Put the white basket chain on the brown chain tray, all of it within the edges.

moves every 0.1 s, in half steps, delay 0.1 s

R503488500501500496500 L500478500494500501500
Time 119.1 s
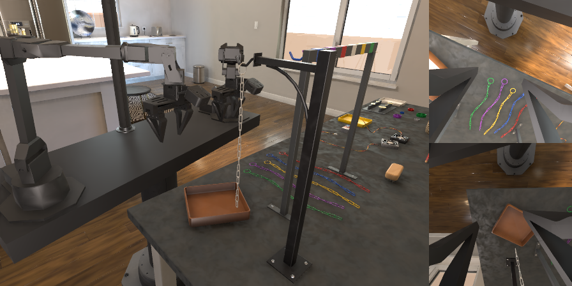C525 R471576415499600500561501580066 L511582468500600502561499579066

R504482498497500493500
R511472495494502488500
R524452488485502479500
R537426482476504468500
R545404478470504459500
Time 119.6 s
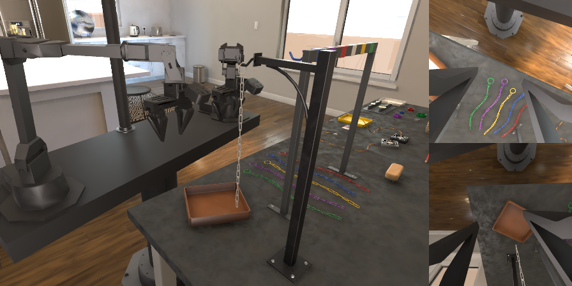C525 R473575414502600495561503579066 L511582468500600502561499579066

R548390478467506454500
R549384476466506451500
R549382473466506451500
R551382470466504451500
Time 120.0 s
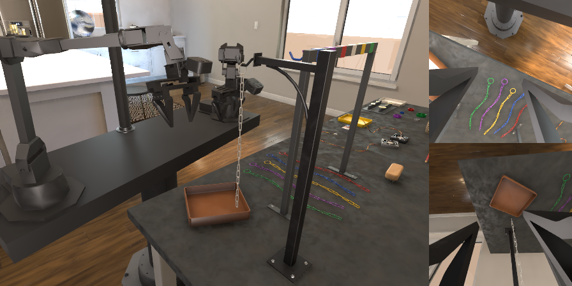C525 R482561410523594475565504576066 L511582468500600502561499579066

R551380470465504450500
R551380470463506451500
R549380473463506451500
R547384472465506453500
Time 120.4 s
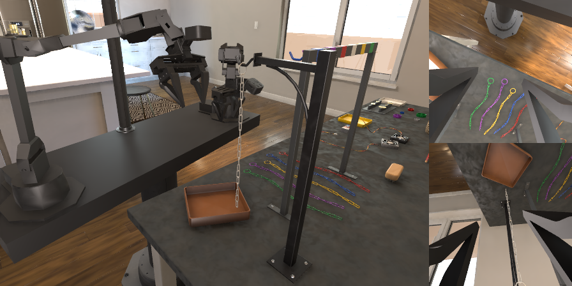C525 R489548405540582458568504573066 L511582468500600502561499579066

R549390473464506454500
R550394472466506455500
R549394473464506457500
R545398476466504458500
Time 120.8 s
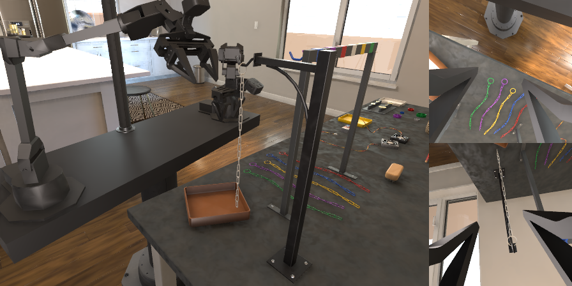C525 R498531400556558441572502570066 L511582468500600502561499579066

R541404478468504459500
R533418482473504466500
R524434488479502475500
R513452492487502483500
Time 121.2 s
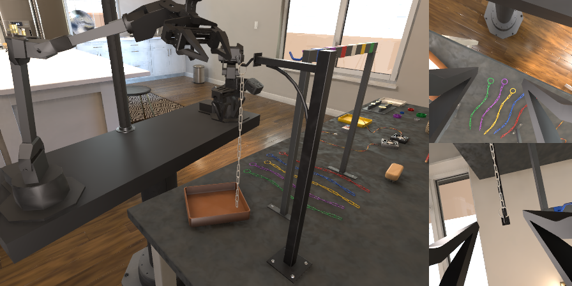C525 R503520397562538432574500568066 L511582468500600502561499579066

R507464497
hold
hold
R498482499
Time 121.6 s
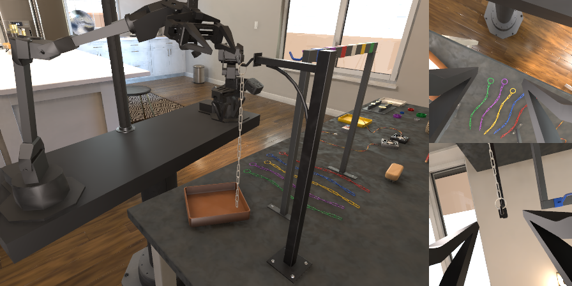C525 R505518396563535431574500567066 L511582468500600502561499579066

R501490491
R508498481
R519504470
R529510459
R534514456
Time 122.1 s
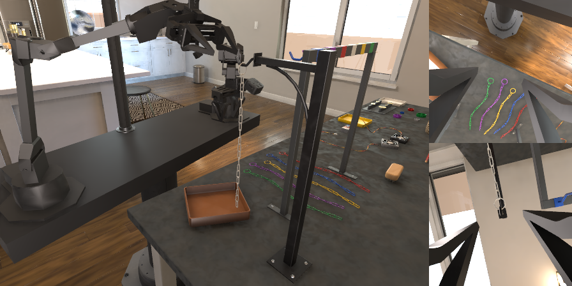C525 R506519395564534431574499568066 L511582468500600502561499579066

R534510456
R532506459
R529500464501498496487
R523496472
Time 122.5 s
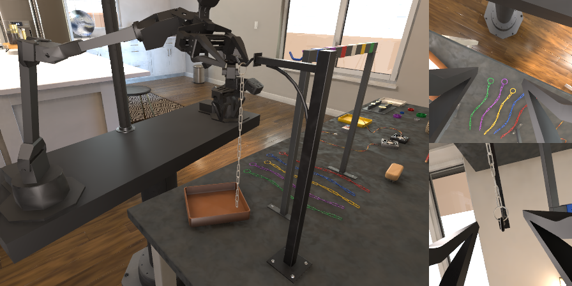C525 R512524388563535431574500567061 L511582468500600502561499579066

R517490480501498496481
hold
R504484495498500496492
hold
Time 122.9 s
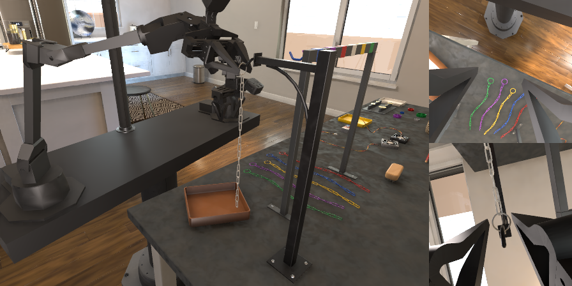C525 R515526385563536431574500568034 L511582468500600502561499579066

R498480496499500494496
R497478498499500494500
R497478498499500494497
hold
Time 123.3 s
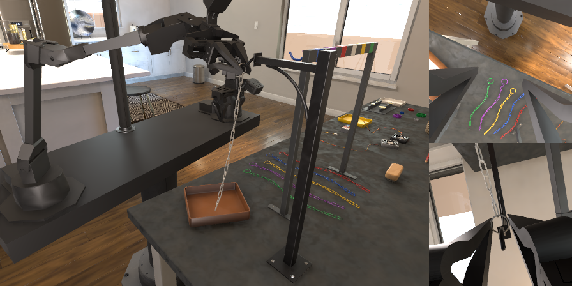C525 R515526385563535431574500568022 L511582468500600502561499579066

R497478498499500494493
hold
hold
hold
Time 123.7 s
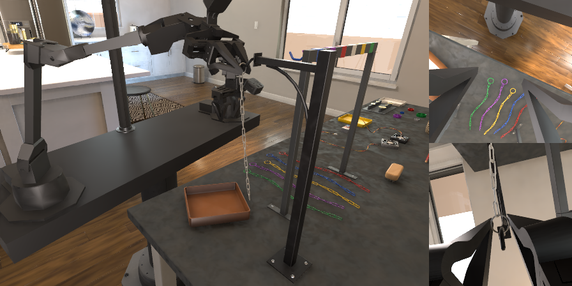C525 R515526385563535431574500568022 L511582468500600502561499579066

hold
hold
hold
hold
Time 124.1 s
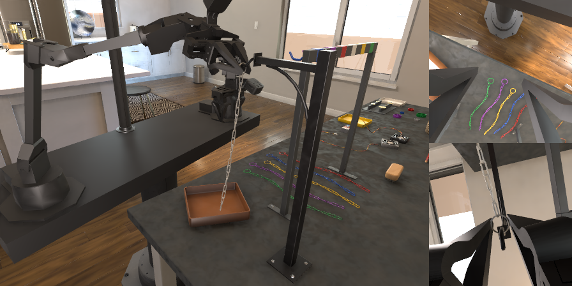C525 R515526385563535431574500568022 L511582468500600502561499579066

hold
hold
hold
hold
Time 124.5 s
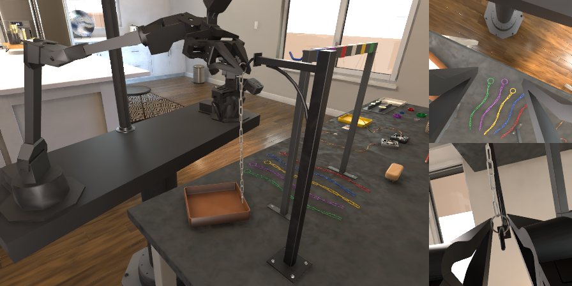C525 R515526385563535431574500568022 L511582468500600502561499579066

hold
hold
hold
hold
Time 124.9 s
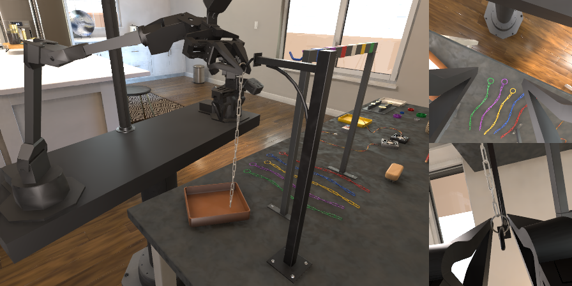C525 R515526385563535431574500568022 L511582468500600502561499579066

hold
hold
hold
hold
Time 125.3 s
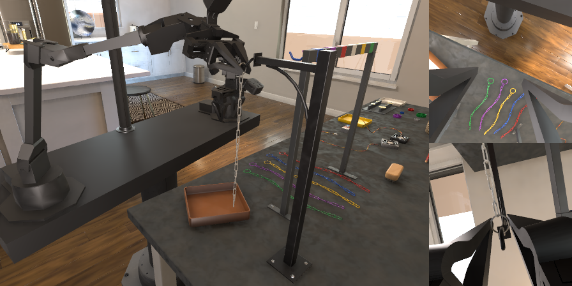C525 R515526385563535431574500568022 L511582468500600502561499579066

hold
hold
hold
hold
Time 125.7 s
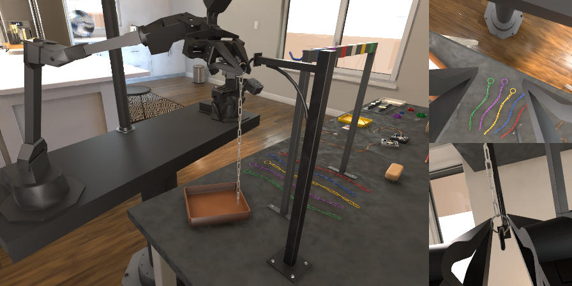C525 R515526385563535431574500568022 L511582468500600502561499579066

hold
hold
hold
hold
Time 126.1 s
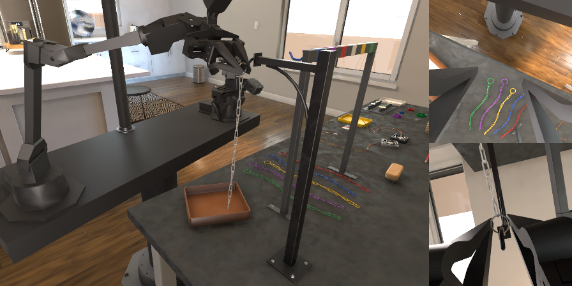C525 R515526385563535431574500568022 L511582468500600502561499579066

R486464499500500493500
R476448502
R469436509500502490500
R463426518
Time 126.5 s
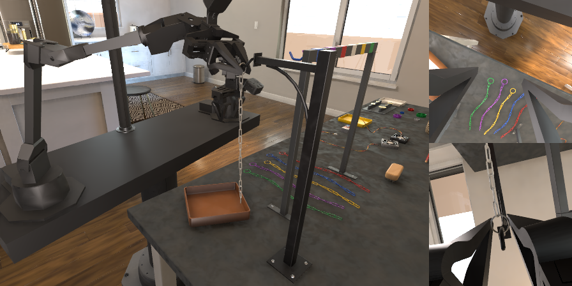C525 R515526385563536431574500568022 L511582468500600502561499579066

R457416528
R454416533
R451430537499500492500
R451446537500500493500
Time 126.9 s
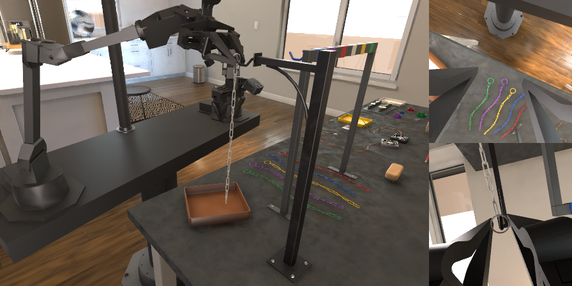C525 R512521388563536431574500567022 L511582468500600502561499579066

R455456539
R458464538
R463466535
R466466530
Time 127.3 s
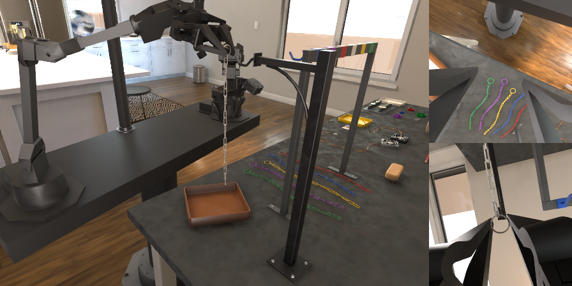C525 R507519396563536431574500567022 L511582468500600502561499579066

R472466525
R479468519
R487470515
R495474511499500494500
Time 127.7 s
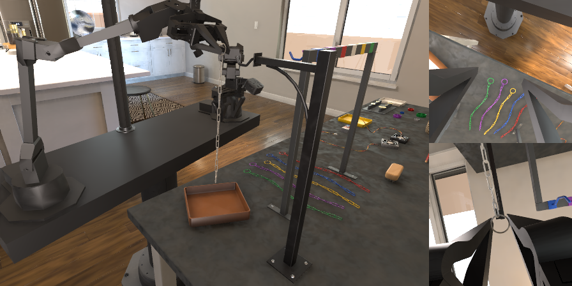C525 R505519400563536431574501567022 L511582468500600502561499579066

R498474506
hold
hold
hold
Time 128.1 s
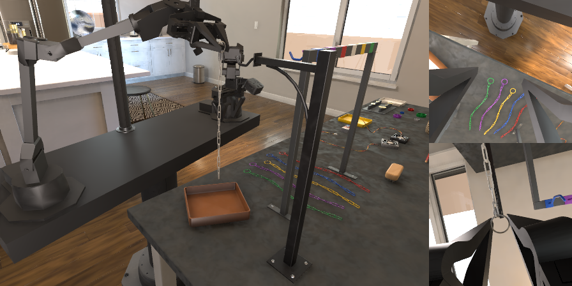C525 R505518402563535431574500567022 L511582468500600502561499579066

R496482499
hold
hold
hold
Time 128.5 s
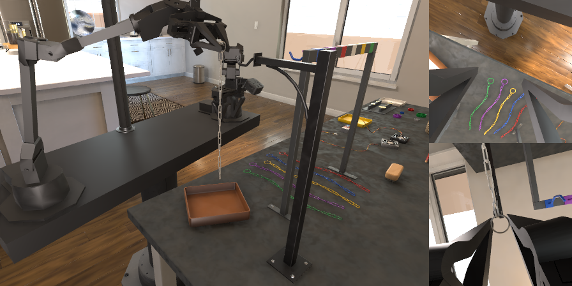C525 R505518402563535431574500567022 L511582468500600502561499579066

hold
hold
hold
hold
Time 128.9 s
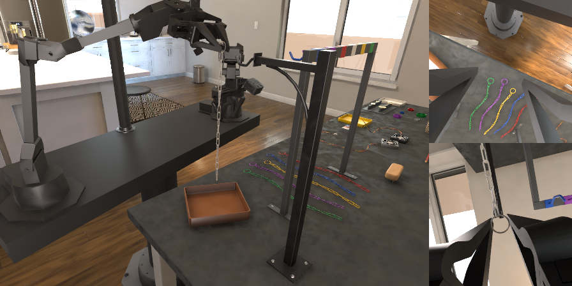C525 R505518402563535431574500567022 L511582468500600502561499579066

hold
hold
hold
hold
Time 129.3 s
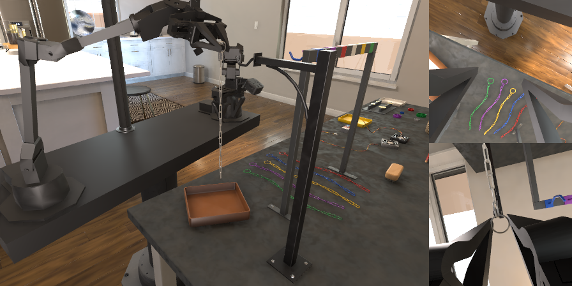C525 R505518402563535431574500567022 L511582468500600502561499579066

hold
hold
hold
hold
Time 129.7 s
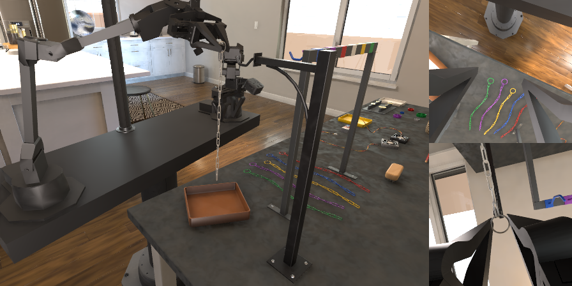C525 R505518402563535431574500567022 L511582468500600502561499579066

hold
hold
hold
R491484499499500494500
R487492498500500493500
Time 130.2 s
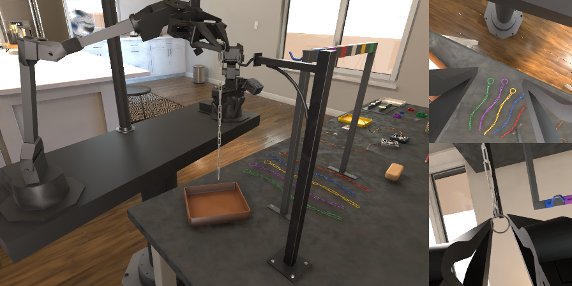C525 R505518402563535431574500567022 L511582468500600502561499579066

R487512498502500494500
R485532497504498495500
R485556497508498499500
R488584496512500504500
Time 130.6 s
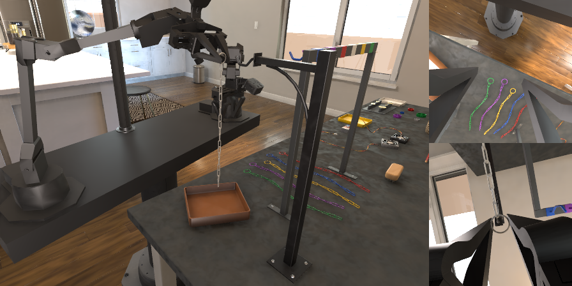C525 R506527402562537431574500567022 L511582468500600502561499579066

R491606496516500509500
R492616497518502513500
R495622496519500514500
R500630497523500516500
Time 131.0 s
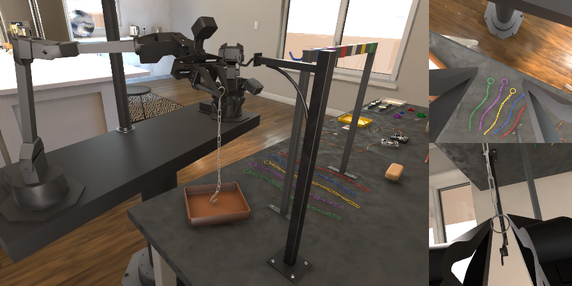C525 R505548403559549435574500567022 L511582468500600502561499579066

R502642497523500519500
R502646497525502523500
R500644497527502524500
R498640499527500524500
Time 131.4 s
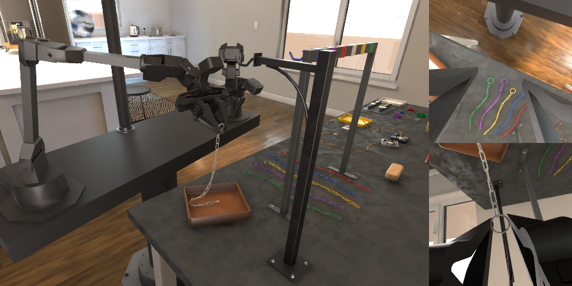C525 R505569403552562442574500567022 L511582468500600502561499579066

R500636497530500524500
R502630494530500524500
R510616490531502522500
R515602486529502518500
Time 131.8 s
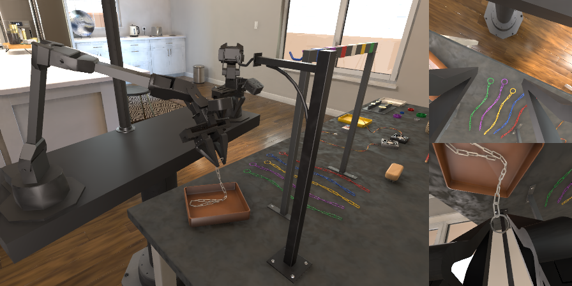C525 R505592402542578453574501567022 L511582468500600502561499579066

R518586486528502515500
R519574484525502513500
R518564486522502511500
R516554484520502510500
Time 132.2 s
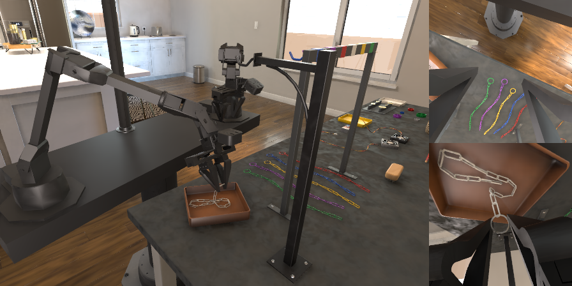C525 R506609400531588465575500567022 L511582468500600502561499579066

R515542486517502507500
R515530486513502507500
R514516491508502503500
R512506494506500502500
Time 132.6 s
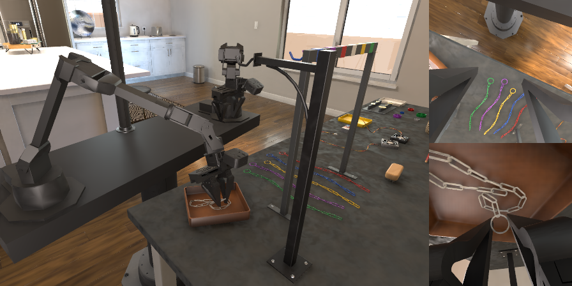C525 R507618398525593472575500566022 L511582468500600502561499579066

R511496495504500498500
hold
hold
hold
R508488496500500497519
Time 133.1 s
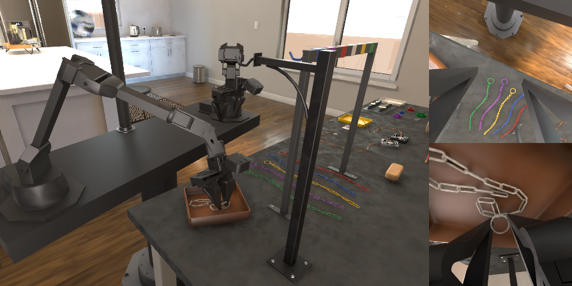C525 R507620398523594474575500566022 L511582468500600502561499579066

hold
hold
hold
R508484499501500496525
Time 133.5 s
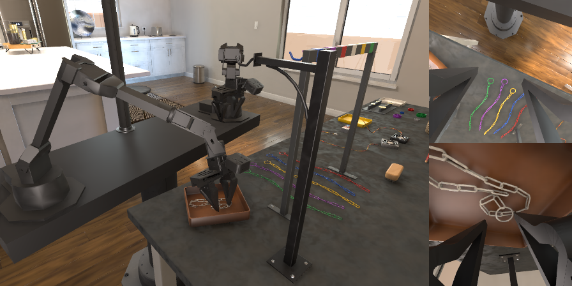C525 R507620397523594474575500566041 L511582468500600502561499579066

R510464497500500493500
R511438498
R506404499500500490500
R498374499500500490500
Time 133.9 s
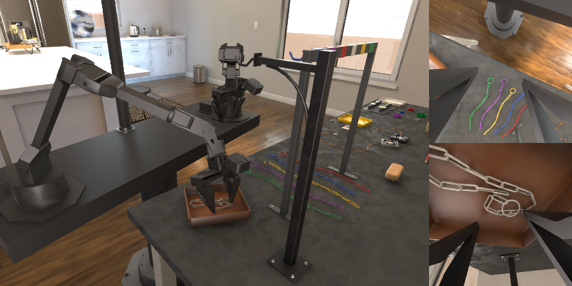C525 R507619397522594474575500566066 L511582468500600502561499579066

R486358502
R472358505500500493500
R460366508
R450376511
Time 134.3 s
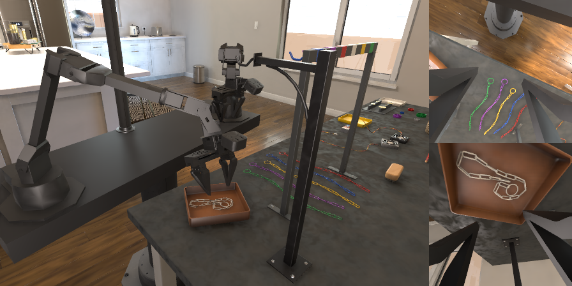C525 R503603397522594474576500566066 L511582468500600502561499579066

R453396513
R462420512
R477444508499498494500
hold
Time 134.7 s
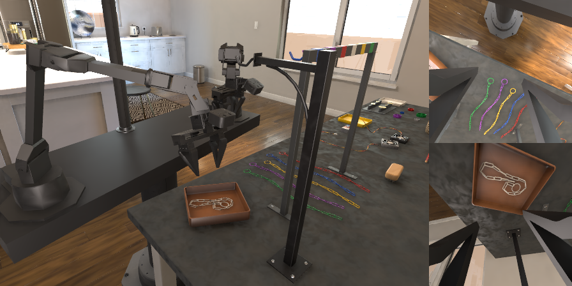C525 R496591399523594474576500565066 L511582468500600502561499579066

hold
hold
hold
hold
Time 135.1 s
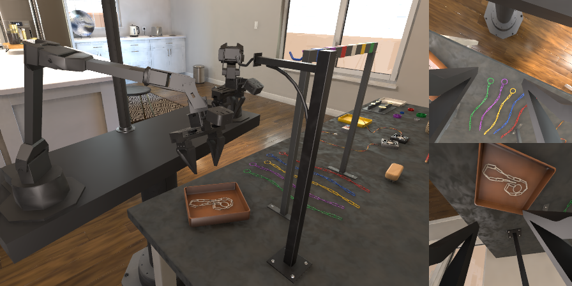C525 R495590399522594474575500566066 L511582468500600502561499579066

hold
hold
hold
hold
